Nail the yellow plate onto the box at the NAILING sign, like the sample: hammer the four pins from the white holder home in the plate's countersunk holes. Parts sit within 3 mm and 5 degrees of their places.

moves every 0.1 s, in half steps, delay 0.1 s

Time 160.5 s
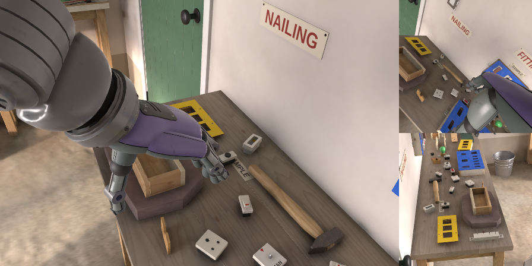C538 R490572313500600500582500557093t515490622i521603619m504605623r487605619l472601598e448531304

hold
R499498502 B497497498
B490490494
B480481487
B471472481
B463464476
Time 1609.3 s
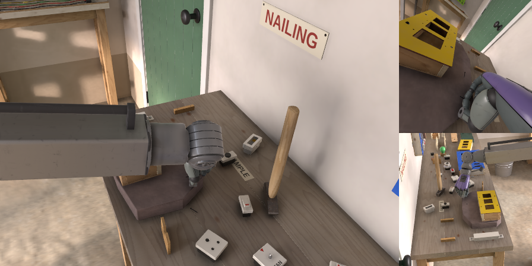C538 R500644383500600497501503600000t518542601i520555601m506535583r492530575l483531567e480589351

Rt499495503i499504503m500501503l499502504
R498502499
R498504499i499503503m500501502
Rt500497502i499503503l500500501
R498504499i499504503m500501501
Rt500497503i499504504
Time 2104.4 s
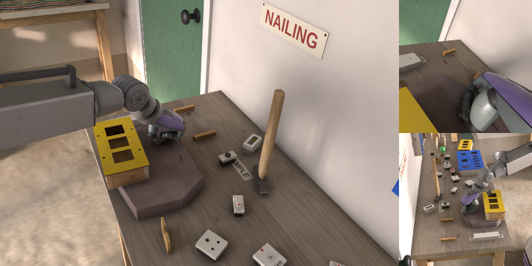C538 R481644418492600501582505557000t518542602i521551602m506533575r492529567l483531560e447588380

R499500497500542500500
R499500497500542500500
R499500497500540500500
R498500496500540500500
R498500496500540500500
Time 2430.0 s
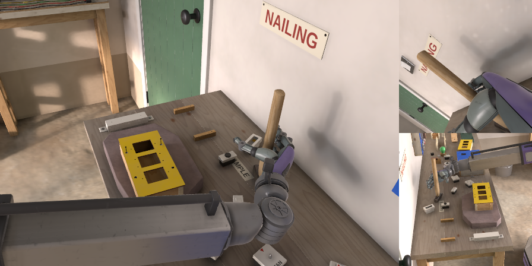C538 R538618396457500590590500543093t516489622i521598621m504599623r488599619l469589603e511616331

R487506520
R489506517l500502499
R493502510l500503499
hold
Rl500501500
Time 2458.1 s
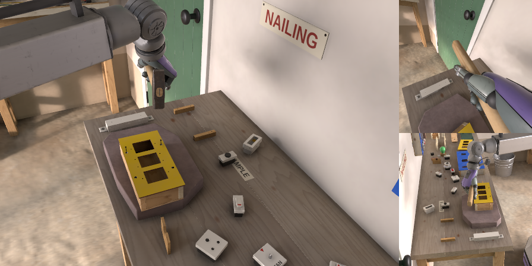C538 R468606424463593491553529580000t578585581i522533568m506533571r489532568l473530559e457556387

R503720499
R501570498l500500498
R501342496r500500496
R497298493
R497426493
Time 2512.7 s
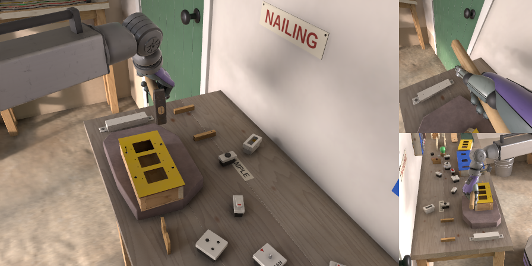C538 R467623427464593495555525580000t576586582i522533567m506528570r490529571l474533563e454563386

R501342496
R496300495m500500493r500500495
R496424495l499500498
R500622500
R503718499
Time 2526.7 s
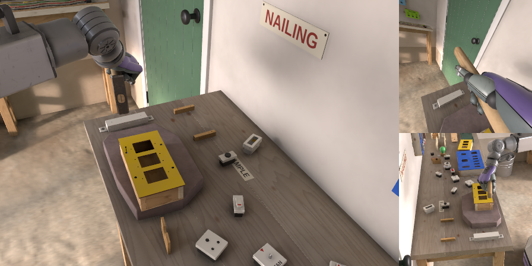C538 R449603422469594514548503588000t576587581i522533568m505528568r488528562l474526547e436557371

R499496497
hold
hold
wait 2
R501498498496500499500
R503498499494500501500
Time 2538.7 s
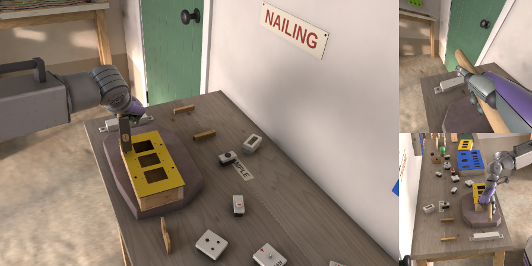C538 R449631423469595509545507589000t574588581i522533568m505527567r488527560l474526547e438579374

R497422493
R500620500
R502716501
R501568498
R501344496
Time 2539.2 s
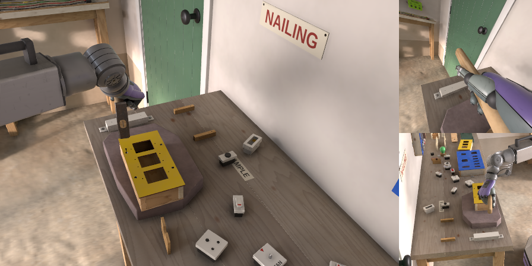C538 R449629422469595509545506589000t574588581i522533568m505527567r488527559l474526547e437578373

R498300492
R497402493
hold
R500498500
hold
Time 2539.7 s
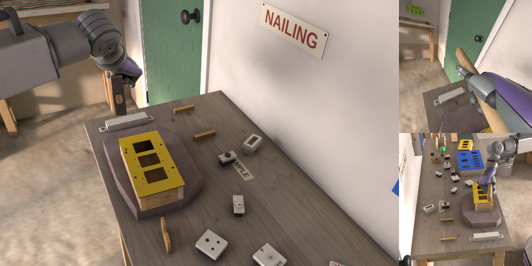C538 R449606422470595509545506589000t574588581i522533568m505528568r488527560l474526547e437559373

hold
Rr501500495
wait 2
R501496498
R501498498499498497500
hold
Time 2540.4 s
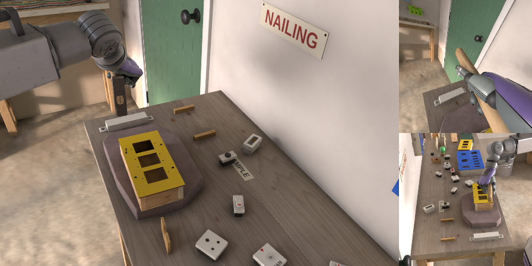C538 R449606422469595510545506589000t575588581i522533569m505528568r488527560l474526547e437559373

R499520497
R501632498
R501714498
R499564497
R501348496
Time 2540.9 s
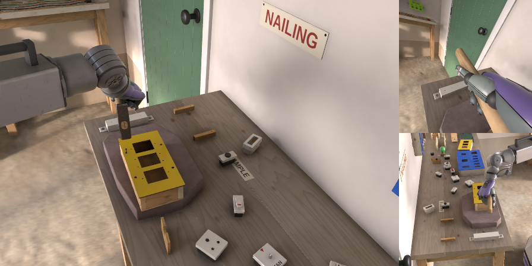C538 R449628423469595510544505590000t575588581i522533569m505528568r488527560l474526547e438578373

R497300493
R497424493
R500620500498500499500
R502718501
R499566497
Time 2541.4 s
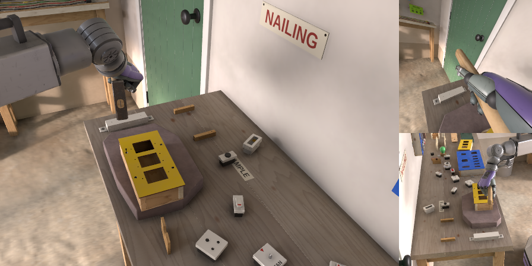C538 R449615422470595510545505589000t574587581i522533568m505527567r489527559l474526547e437567373

R501348496
R498298492
R497428493
R502620501
R502718501
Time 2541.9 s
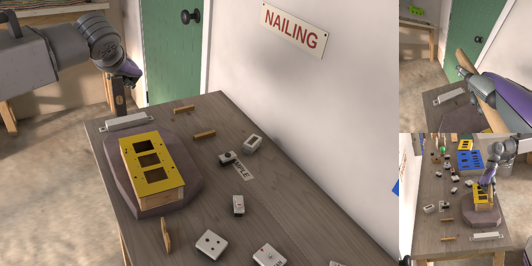C538 R449607422471595510545504589000t574588581i522533568m505527567r489527559l474526547e437560372

R501568498
R501348496
R497300493
R497424493
R500618500
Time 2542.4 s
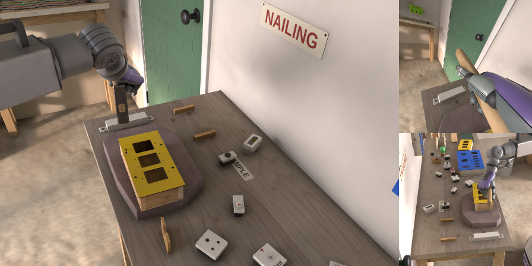C538 R449608422471595510545504589000t574588582i522533568m505527567r489527559l474526547e437561372

R502718501
R499570497
R501350496
R500302493
R497402493
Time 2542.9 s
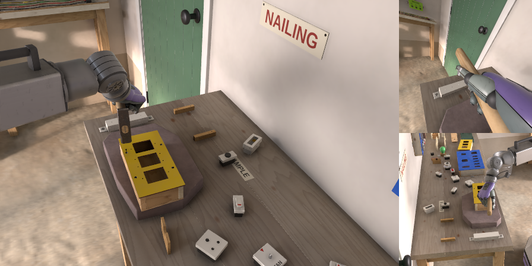C538 R450618423470595510545504589000t574588581i522533569m505528568r489527560l474526547e437569373

hold
hold
hold
hold
hold
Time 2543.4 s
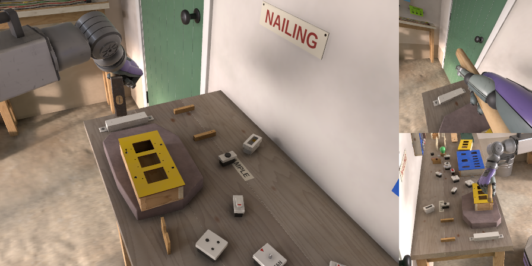C538 R449606422470595510545504589000t574588581i522533568m505527567r489527559l474526547e437559372

R501496498
R500498500501498498500
hold
R499520497
R501632498
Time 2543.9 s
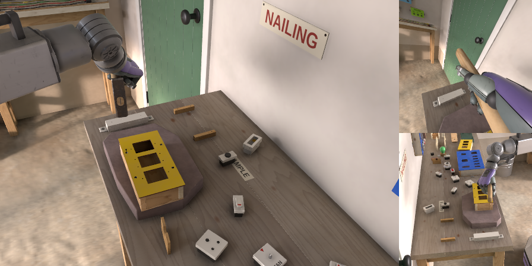C538 R449607423471595511544503590000t574588581i522533568m505527567r489527559l474526547e437560372

R501716498
R499570497
R501346496
R497304493
R496422495r500500495
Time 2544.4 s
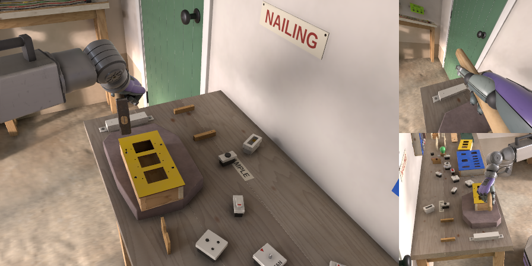C538 R450612423471595512544503590000t574588581i522533568m505528567r489527559l474526547e437570372

R500620500
R503718499
R501570498
R499344497498500499500
R497300493
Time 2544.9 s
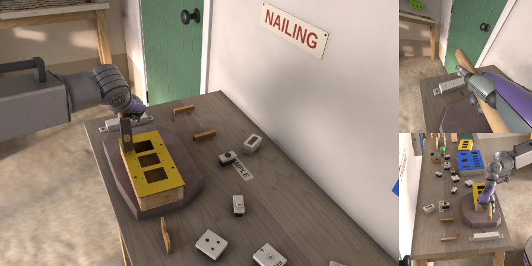C538 R450626423470595511544503590000t574588581i522533569m505528568r488527559l474526547e438581373

R497424493m500500493
R500622500
R502718501
R499568497
R501348496r501500495
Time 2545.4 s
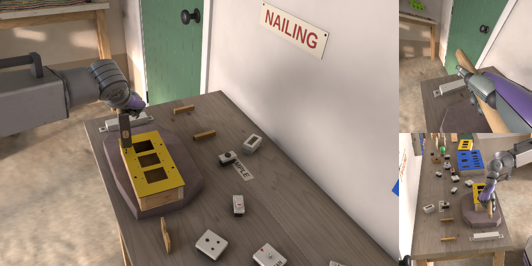C538 R449634423470595511543504590000t575587581i522533569m505527567r488527558l474526547e438578373

R498302492
R497422493
R500622500
R502718501
R501566498
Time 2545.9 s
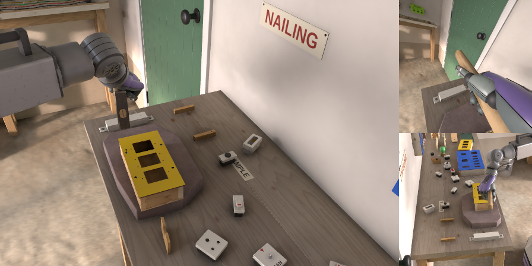C538 R449623423470595511544504590000t574588581i522533569m505527567r488527558l474526547e437568373

R501348496
R498302492
R497404493
hold
hold
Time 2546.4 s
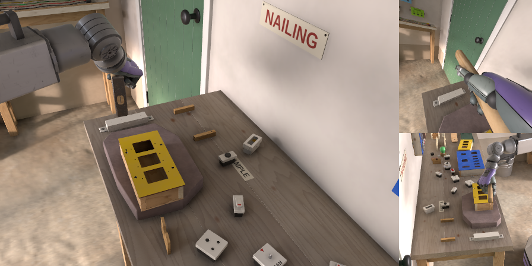C538 R449607422471595511544503590000t575588581i522533569m505527567r488527559l474526547e437560372

hold
hold
hold
R498496499501500498500
R500496500
R500496500501502498500
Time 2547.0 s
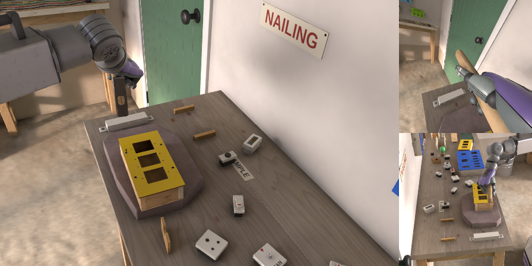C538 R449607423470595512544503590000t575587581i522533569m505527567r488527559l474526547e437560372

R501518498
R500634500
R499718497
R499570497
R501342496
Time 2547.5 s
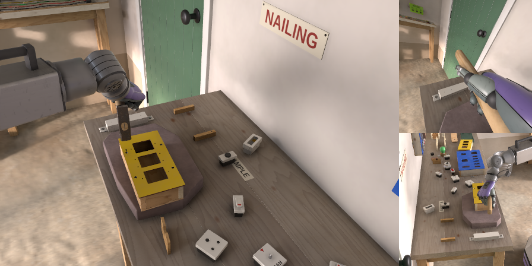C538 R449630423470595513544502590000t575588581i522533569m505527567r488527559l474526547e437580373

R499298494
R497420493
R500620500
R500718500
R499570497
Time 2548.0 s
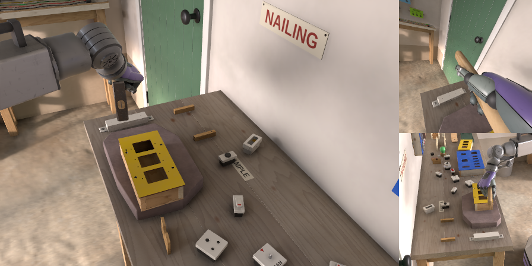C538 R449615423471595513545501590000t575587581i522533569m505527567r488527558l474526547e437568372

R501346496
R499302494
R497428493
R500620500
R503716499
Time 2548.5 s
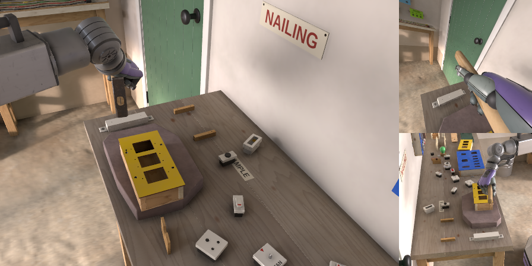C538 R449608423471595513545501589000t575587581i522533569m505527567r488527558l474526547e437562372

R501568498
R501348496
R497302493
R497422493
R500622500
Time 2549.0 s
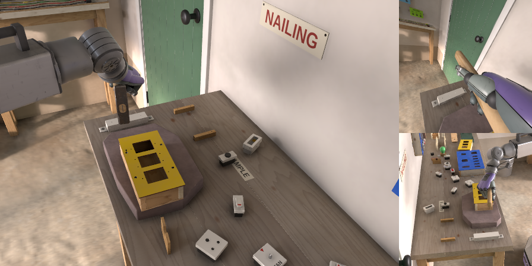C538 R449608423471595514545501590000t575587581i522533569m505527567r488527558l474526547e437562372

R502718501
R501572498
R501344496499500497500
R498298492
R497402493
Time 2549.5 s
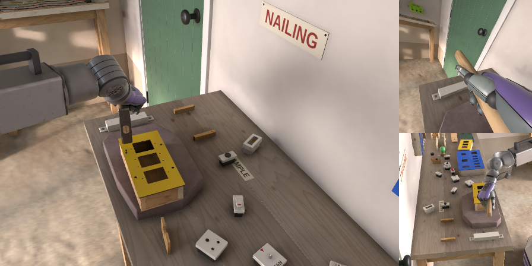C538 R450619424471595513544501590000t575587581i522533569m505527567r488527559l474526547e437571372

R501484498
hold
hold
hold
hold
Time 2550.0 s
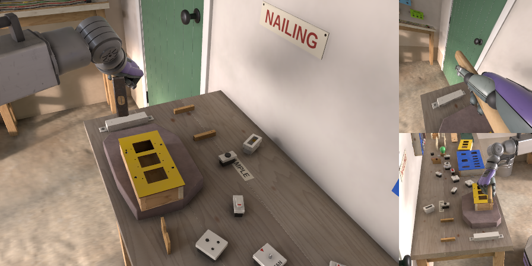C538 R450607423471595514544501590000t575587581i522533569m505527567r488527558l474526547e437561372

R504498498492502504500
R511498498486506510500
R521500497477510516500
R527502496472512520500
R531502496470514523500
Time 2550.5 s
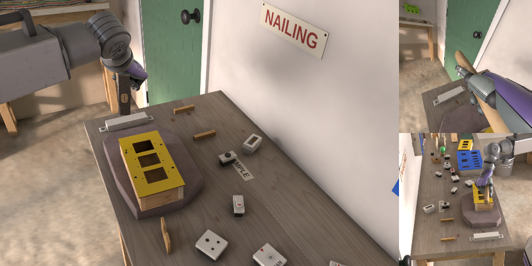C538 R452608423463593506548513587000t575587581i522533569m505527567r488527558l474526547e441560375

R531502496469514525500
R529504495469514525500
R528506494470514523500
R526504493470514523500
R526504493470514523500
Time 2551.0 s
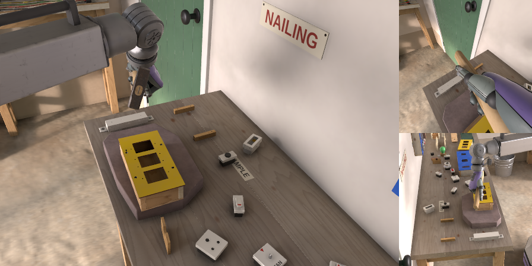C538 R458610422444582491552543574000t575587581i522533569m505527567r488527558l474526547e455558384

R523506494470514523500
R522508493470514523500
R521508490470514523500
R521506490471512522500
R517504492475510520500
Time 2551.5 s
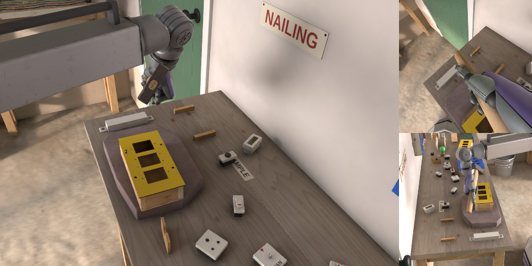C538 R463612420426564482547569554000t575587581i522533569m505527567r488527558l474526547e469561393

R513502494481508514500
R508500496488504507500
R502498497494502501500
hold
hold
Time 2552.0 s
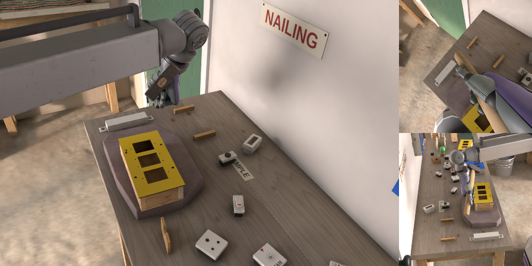C538 R466612419419555479542579544000t575587582i522533569m505527567r488527558l474526547e477563397

R499496497
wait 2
Ri499498496m501502510r500501509l504500508
hold
R499496497499500497500m501502510r500501509l504500508
Ri500499494m500503509r500502510l503501508
Rm500501506l502501508
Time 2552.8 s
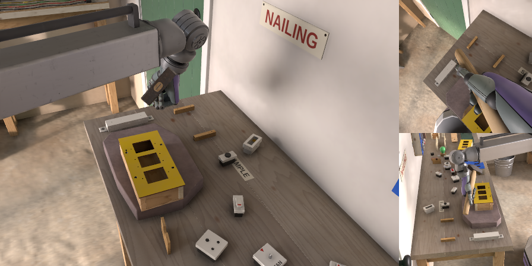C538 R466612419419555479543579544000t576587581i522533571m506529576r488528567l478526554e477564397

Rm500499504r501500506l501501508
Rt488509500m500498503r501499504l499502508
hold
hold
Rm500504509r502502507l500500504
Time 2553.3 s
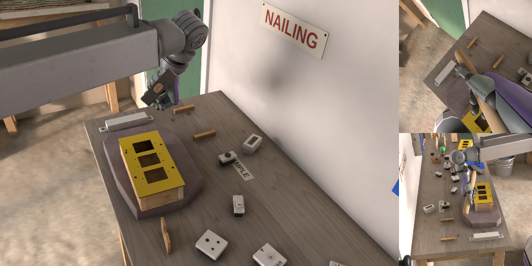C538 R466612419419556480543579545000t579585581i522533571m506528584r489528576l479529566e476563397

Rr502503508l500500504
Rm500504508r501503507l500500504
Rm500502506r500502506l500500504
Rm500501505r500501505l500500504
Rm500501505
